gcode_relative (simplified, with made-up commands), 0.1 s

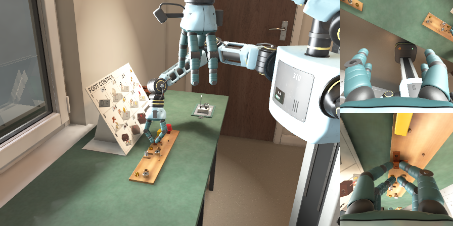R 501 -289 33, 8 33 -94, -97 24 0, 11, tips 19 -14 131, 19 13 131, -19 9 131, -19 -9 131. L 468 187 452, 0 0 -100, 0 -100 0, 112, tips 19 66 131, 19 -66 131, -19 -66 131, -19 66 131. Base. Camera 629 797 617, -16 -91 -39, -99 16 2

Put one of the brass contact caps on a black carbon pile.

T1 G91 G1 X0.0 Y0.0 Z0.0 A0.0 B0.0 C0.0 S23.2
T1 M100 (index) 0.0 1.3 0.0
T1 M100 (middle) 0.0 2.2 0.0
T1 M100 (ring) 0.0 -2.2 -0.1
